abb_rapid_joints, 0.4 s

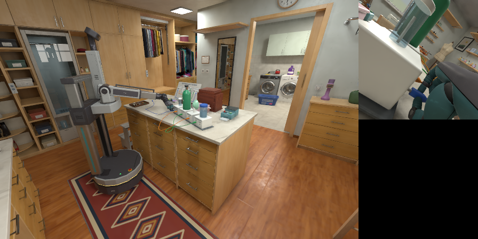R joints -13 77 154 -64 -75 100, 737 -21 913, 19 -38 -91, 32 -85 42, 0, tips 18 36 104, 19 59 104, 7 32 70, -8 29 64, -17 31 56. Torso joints 688. Base. Camera 686 -1610 1475, 7 92 -39, 100 -9 -3
MoveAbsJ [-13.4,76.7,154.3,-64.1,-75.3,99.9], vmax, fine, tool0;
g_MoveTo 0.0;
Set_thumb [17.5,36.2,103.5];
Set_index [18.8,58.6,103.8];
Set_middle [6.7,32.5,69.6];
Set_ring [-7.6,29.0,63.7];
Set_little [-16.9,31.0,56.0];
Set_torso [688.0];
Set_base [0.0,0.0,0.0];

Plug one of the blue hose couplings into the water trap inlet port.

MoveAbsJ [-12.9,76.2,129.6,-64.3,-74.8,100.1], vmax, fine, tool0;
Set_thumb [19.8,53.0,92.3];
Set_index [22.5,41.8,91.2];
Set_middle [6.7,32.0,68.1];
Set_ring [-8.1,28.5,61.2];
Set_little [-16.9,31.0,55.0];
